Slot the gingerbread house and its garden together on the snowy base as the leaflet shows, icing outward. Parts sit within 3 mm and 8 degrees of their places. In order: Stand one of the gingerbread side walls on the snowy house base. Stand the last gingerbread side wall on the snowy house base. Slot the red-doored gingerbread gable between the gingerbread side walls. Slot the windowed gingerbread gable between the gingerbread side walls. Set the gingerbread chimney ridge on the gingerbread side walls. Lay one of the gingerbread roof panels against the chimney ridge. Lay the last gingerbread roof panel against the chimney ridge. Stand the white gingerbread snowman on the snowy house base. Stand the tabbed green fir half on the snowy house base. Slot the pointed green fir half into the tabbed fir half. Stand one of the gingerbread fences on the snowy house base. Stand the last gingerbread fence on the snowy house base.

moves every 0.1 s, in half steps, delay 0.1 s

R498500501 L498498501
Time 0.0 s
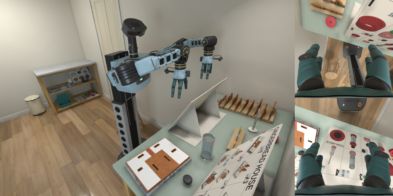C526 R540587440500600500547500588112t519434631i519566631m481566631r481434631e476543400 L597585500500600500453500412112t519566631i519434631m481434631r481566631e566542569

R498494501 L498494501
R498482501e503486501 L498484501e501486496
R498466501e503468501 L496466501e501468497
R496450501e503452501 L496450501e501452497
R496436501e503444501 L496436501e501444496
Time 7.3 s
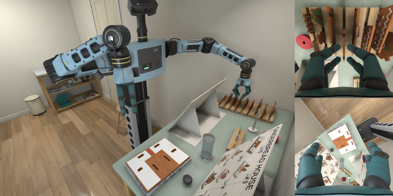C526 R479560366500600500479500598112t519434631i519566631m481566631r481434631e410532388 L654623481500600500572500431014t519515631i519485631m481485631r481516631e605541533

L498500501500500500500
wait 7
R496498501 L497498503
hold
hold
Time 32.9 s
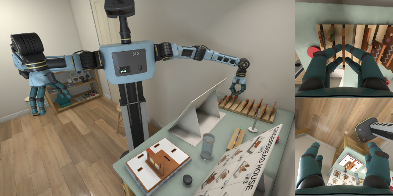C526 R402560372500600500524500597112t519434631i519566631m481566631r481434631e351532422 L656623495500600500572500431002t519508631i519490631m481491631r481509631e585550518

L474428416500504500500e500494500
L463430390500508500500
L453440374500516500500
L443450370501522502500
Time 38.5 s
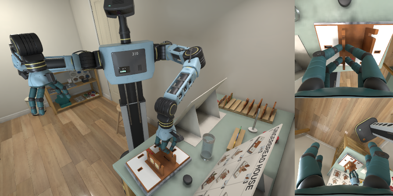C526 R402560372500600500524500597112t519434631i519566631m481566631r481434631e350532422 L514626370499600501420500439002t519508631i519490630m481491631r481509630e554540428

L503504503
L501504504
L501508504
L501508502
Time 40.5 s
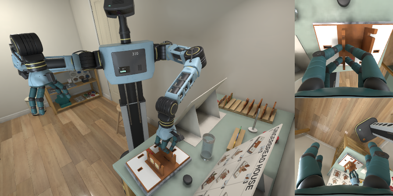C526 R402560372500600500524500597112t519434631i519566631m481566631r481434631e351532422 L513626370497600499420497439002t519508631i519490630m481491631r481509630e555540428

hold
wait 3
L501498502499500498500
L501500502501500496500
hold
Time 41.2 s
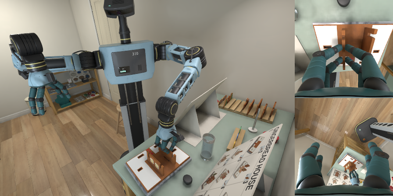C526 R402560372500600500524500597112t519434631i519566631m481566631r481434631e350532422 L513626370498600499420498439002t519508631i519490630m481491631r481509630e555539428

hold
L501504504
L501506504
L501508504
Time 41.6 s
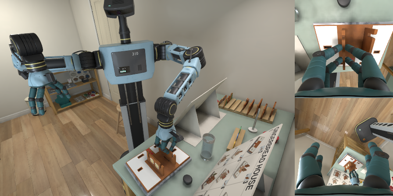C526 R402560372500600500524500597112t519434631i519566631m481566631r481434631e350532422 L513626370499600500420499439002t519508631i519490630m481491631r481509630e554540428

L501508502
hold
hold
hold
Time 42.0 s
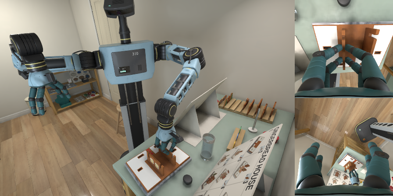C526 R402560372500600500524500597112t519434631i519566631m481566631r481434631e350532422 L513628370499600500420499439002t519508631i519490630m481491631r481509630e554540427

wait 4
L501504504
L501508504t500495498i500509497m500510496r500491496
L501508504t500498499i500503499m500503499r500497499
Lt500501500i500499500m500499500r500501500
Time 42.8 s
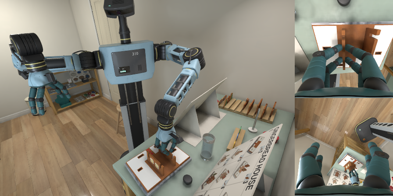C526 R402560372500600500524500597112t519434631i519566631m481566631r481434631e350532422 L513629370499600500420499439003t519509631i519490631m481491631r481510630e554541427

Lt500503500i500497500m500497500r500503500
Lt500505500i500496500m500495500r500504500
Lt500504500
Lt500503500i500499500
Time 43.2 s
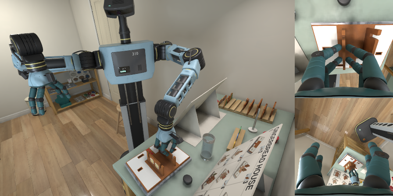C526 R402560372500600500524500597112t519434631i519566631m481566631r481434631e350532422 L513629370499600500420499439011t519513631i519486631m481487631r481513631e554541427

Lt500502500i500499500
L501496502m500499500r500501500
L503484501i500499500r500501500
L505466502
L525438506500494500500
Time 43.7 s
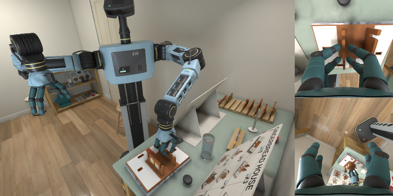C526 R402560372500600500524500597112t519434631i519566631m481566631r481434631e351532422 L513628370499600500420499439014t519515631i519485631m481485631r481515631e554540428

L551416507500486500500r500501500
L587414512500466500500
L615422514500444500500
L636438518502422499500
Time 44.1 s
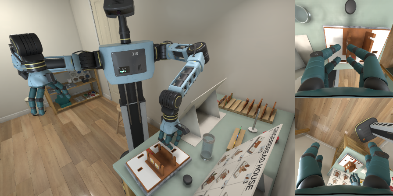C526 R402560372500600500524500597112t519434631i519566631m481566631r481434631e350532422 L523615371499600499428499431014t519515631i519485631m481485631r481515631e564532434

R503498503 L645448521502408499500e563468558
L648458528502400499500
L647466537502398499500
L645472550502402499500
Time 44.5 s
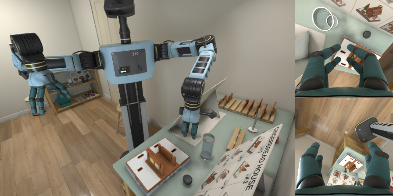C526 R402560372500600500524500597112t519434631i519566631m481566631r481434631e351532422 L546607374500600499472499404014t519515631i519485631m481485631r481516631e575528445

L641478562502410499500
L637480575502426499500
L633482582502446499500
L629484588502468499500
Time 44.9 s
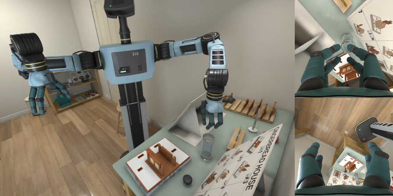C526 R402560372500600500524500597112t519434631i519566631m481566631r481434631e351532422 L570603385500600499521499402014t519515631i519485631m481485631r481516631e585527460

L625486589
L616488588
L605490580
L579494561
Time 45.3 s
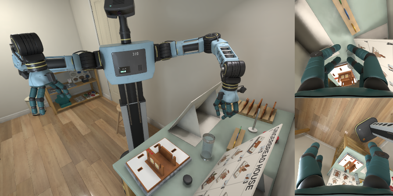C526 R402560373500600500524500597112t519434631i519566631m481566631r481434631e351532422 L590600399500600499530499405014t519515631i519485631m481485631r481516631e590530476

L551496541
L526498520
L510498509
hold
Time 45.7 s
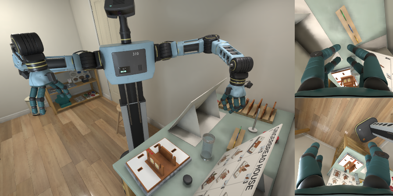C526 R402560373500600500524500597112t519434631i519566631m481566631r481434631e351532422 L598600405500600500530500405014t519515631i519485631m481485631r481516631e591531481

hold
hold
hold
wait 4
B498502499
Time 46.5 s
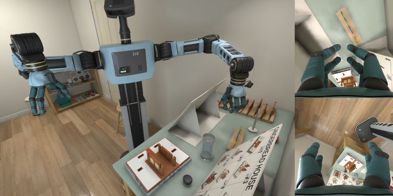C526 R402560372500600500524500597112t519434631i519566631m481566631r481434631e351532422 L599600405500600500530500405014t519515631i519485631m481485631r481516631e591531481

B494508495
B487516489
L503500508 B480525484
B474533480
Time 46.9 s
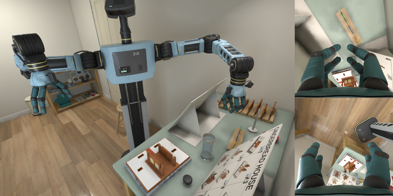C526 R402561378500600501526499596112t519434631i519566631m481566631r481434631e353532432 L599600406500600501528500404014t519515631i519485631m481485631r481516631e596531484

B469540475
B465545472
L500500500 B462549469
B460551467
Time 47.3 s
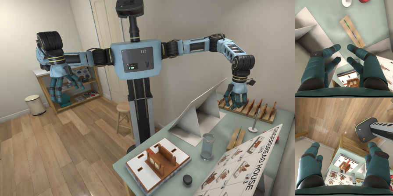C526 R408560402500600500534500594112t519434631i519566631m481566631r481434631e364532461 L607600415500600500521500402014t519515631i519485631m481485631r481516631e609531492

B459552467
B460552467
B462551468
B464547470
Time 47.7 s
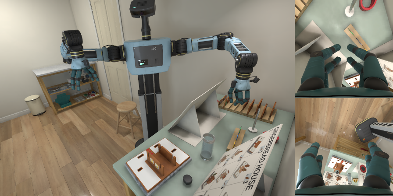C526 R417560431500600500543500590112t519434631i519566631m481566631r481434631e378532493 L616600424500600500511500401014t519515631i519485631m481485631r481516631e626531500

B467542474
B472535478
B478528482
B484520487
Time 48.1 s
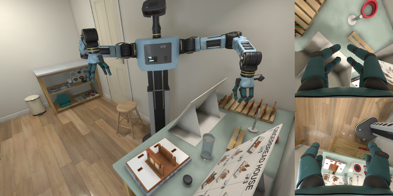C526 R427560452500600500550500587112t519434631i519566631m481566631r481434631e391532515 L624600430500600500503500400014t519515631i519485631m481485631r481516631e638531504

B490512492
hold
hold
hold
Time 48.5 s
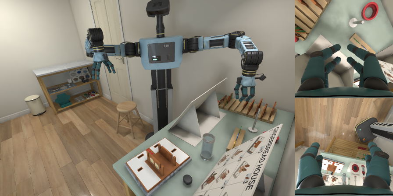C526 R429560457500600500551500586112t519434631i519566631m481566631r481434631e393532519 L626600431500600500501500400014t519515631i519485631m481485631r481516631e640531505

hold
hold
hold
hold
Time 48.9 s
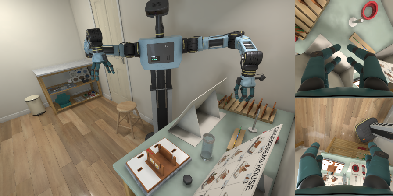C526 R428560457500600500551500586112t519434631i519566631m481566631r481434631e393532519 L625600431500600500501500400014t519515631i519485631m481485631r481516631e641531505

hold
hold
L511500507
L529502515500498500500
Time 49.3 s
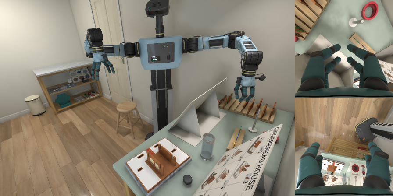C526 R428560457500600500551500586112t519434631i519566631m481566631r481434631e393532519 L625600431500600500501500400014t519515631i519485631m481485631r481516631e641531505

L563504529500486500500
L594508539500474500500
L619510549500458500500
L631514553500446500500
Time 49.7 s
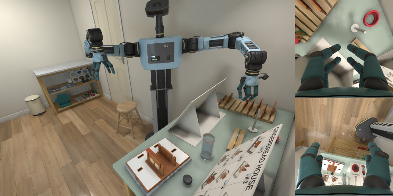C526 R428560457500600500551500586112t519434631i519566631m481566631r481434631e393532519 L636601436500600500510500401014t519515631i519485631m481485631r481516631e644534512

L634516554499438498500
L634520554499434498500
L631526553499434498500
L626536551501436497500
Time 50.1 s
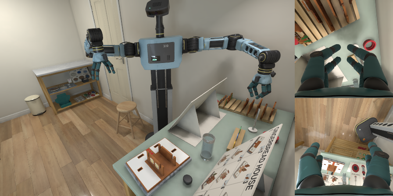C526 R428560457500600500551500586112t519434631i519566631m481566631r481434631e393532519 L659604444499600500544500410014t519515631i519485631m481485631r481516631e646538520

L610544546501446497500
L592552539501458497500
L565552528499472498500
L543550519499484498500
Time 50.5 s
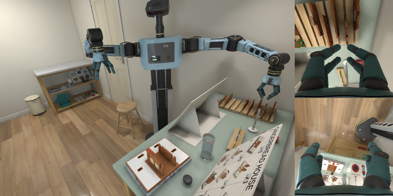C526 R428560457500600500551500586112t519434631i519566631m481566631r481434631e393532519 L677612452499600500569501428014t519515631i519485631m481485631r481516631e645539519

L522538509
L510526505
hold
hold
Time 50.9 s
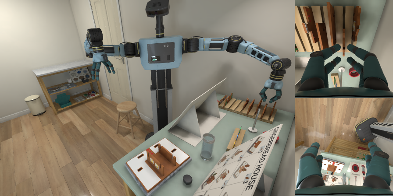C526 R428560457500600500551500586112t519434631i519566631m481566631r481434631e393532519 L681618453500600500572501431014t519515631i519485631m481485631r481516631e645540516

hold
L499498503
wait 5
L497498503
hold
hold
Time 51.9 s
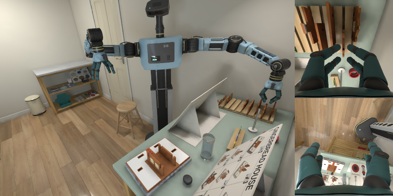C526 R428560457500600500551500586112t519434631i519566631m481566631r481434631e393532519 L681618453500600500572500431014t519515631i519485631m481485631r481516631e645540517

hold
L496516501
L497536503
L497552503
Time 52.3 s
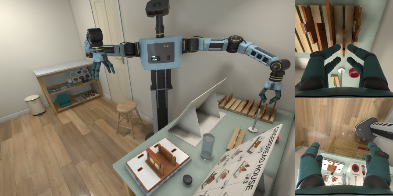C526 R428560457500600500551500586112t519434631i519566631m481566631r481434631e393532519 L681621453500600500572500431014t519515631i519485631m481485631r481516631e645540516

L499554503
L499544503
L499532503
hold
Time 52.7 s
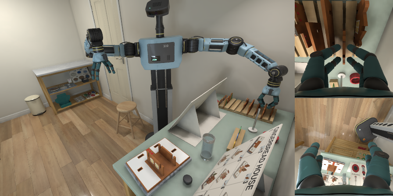C526 R428560457500600500551500586112t519434631i519566631m481566631r481434631e393532519 L681629453500600500572500431014t519515631i519485631m481485631r481516631e644542512

L499506503
hold
Lt500496500i500504500m500505500r500496500
hold
Lt500495500i500504500m500505500r500496500
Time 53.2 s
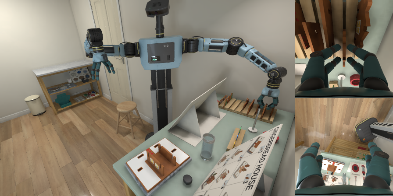C526 R428560457500600500551500586112t519434631i519566631m481566631r481434631e393532519 L681630453500600500572500431011t519513631i519486631m481487631r481514631e643542512

Lt500495500i500504500m500505500r500496500
Lt500495500i500504500m500505500r500496500
Lt500501500i500502500m500501500r500496500
Lt500498499i500503499m500504498r500497499
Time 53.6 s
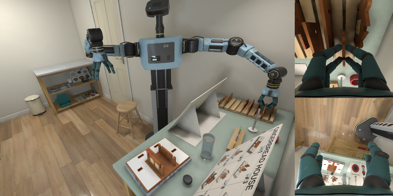C526 R428560457500600500551500586112t519434631i519566631m481566631r481434631e393532519 L681630453500600500572500431004t519509632i519489631m481490632r481511631e643542512

Lt500494497i500508496m500509495r500493496
Lt500490496i500513494m500514493r500488494
hold
L499496503
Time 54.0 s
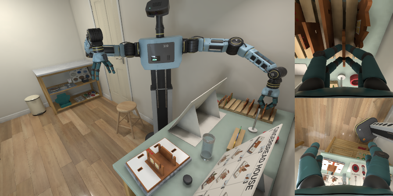C526 R428560457500600500551500586112t519434631i519566631m481566631r481434631e393532519 L681630453500600500572500431002t519509631i519490631m481491631r481510630e643542512

L499484503
L499472503
L499464503
L499464503
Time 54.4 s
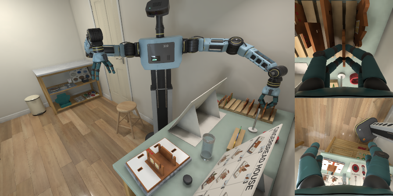C526 R428560457500600500551500586112t519434631i519566631m481566631r481434631e393532519 L681627453500600500572500431002t519509631i519490631m481491631r481510630e644542514

L498472501
hold
hold
L499498503
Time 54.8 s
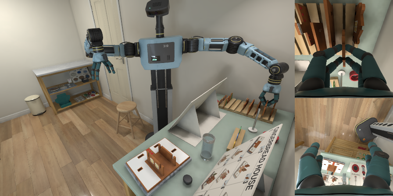C526 R428560457500600500551500586112t519434631i519566631m481566631r481434631e393532519 L681624453500600500572500431002t519509631i519490631m481492631r481510630e644541515

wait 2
L497490503
L494478500
L476456493
L455438486500502500500
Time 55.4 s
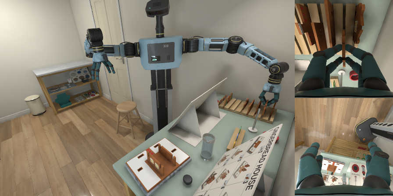C526 R428560457500600500551500586112t519434631i519566631m481566631r481434631e393532519 L680622453500600500572500431002t519509631i519490631m481492631r481510630e645540517

L426430476500506500500
L401432465500510500500
L381442457500512500500
L371452453501512502500
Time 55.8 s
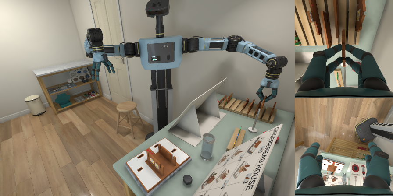C526 R428560457500600500551500586112t519434631i519566631m481566631r481434631e393532519 L668611448501600500570499428002t519509631i519490631m481492631r481510630e646539520

L366460452501510502500
L364466453501508502500
L365470455501506502500
L370472457
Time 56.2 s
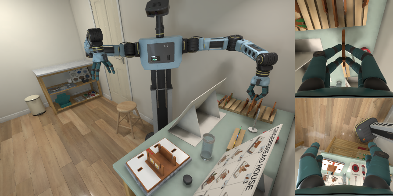C526 R428560457500600500551500586112t519434631i519566631m481566631r481434631e393532519 L646604440501600500566499425002t519509631i519490631m481492631r481510630e644537515

L387476462e479476448
L408480469e482478455
L439486479
L464492489
